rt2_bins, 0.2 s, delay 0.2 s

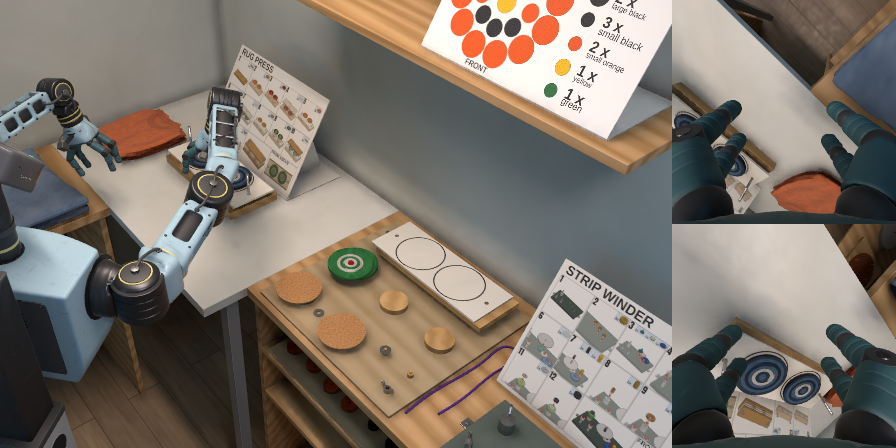R 644 -149 163, 4 30 -95, -1 95 30, 77, tips 19 -47 131, 19 47 132, -19 47 131, -19 -47 131. L 638 141 146, 4 -31 -95, 1 95 -31, 78, tips 19 47 131, 19 -47 131, -19 -47 131, -19 47 131. Base. Camera -834 -767 1257, 77 15 -63, 20 -98 1

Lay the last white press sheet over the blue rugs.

0 127 127 129 128 128 128 77 128 128 128 128 128 128 128 128 128 128 128 128 127 127 129 128 128 128 77 128 128 128 128 128 128 128 128 128 128 128 128 141 102 113
